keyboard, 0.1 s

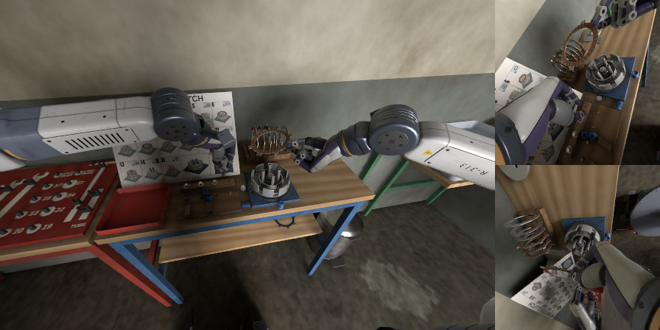R 121 274 401, -80 7 59, 7 100 -3, 0, tips 15 40 125, 17 53 126, 7 45 63, -10 43 56, -22 42 51. L -63 328 372, 0 100 0, -53 0 -85, 4, tips 15 -33 125, 16 -60 125, 7 -44 75, -10 -40 66, -21 -39 60. Base. Camera 1306, 0 65 76, 100 0 0

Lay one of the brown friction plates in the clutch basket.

R> d3 f22 s4 q1 j2 L> x1
